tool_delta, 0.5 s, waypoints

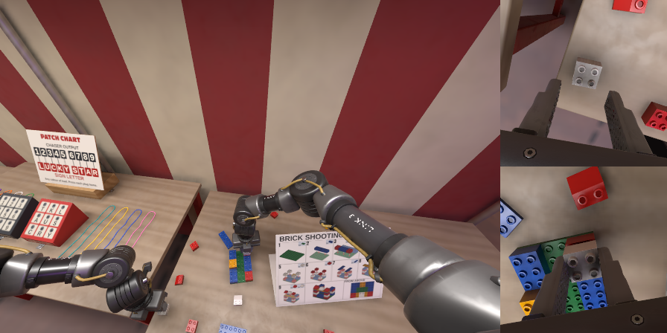R -16 775 335, 0 100 1, 99 0 12, 30. L -327 752 128, 0 100 0, 100 0 -2, 46. Base. Head -6 40. Camera 825, 0 64 76, 100 0 0

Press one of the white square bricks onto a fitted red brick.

R500499512500500500470 L502503545 B500500500
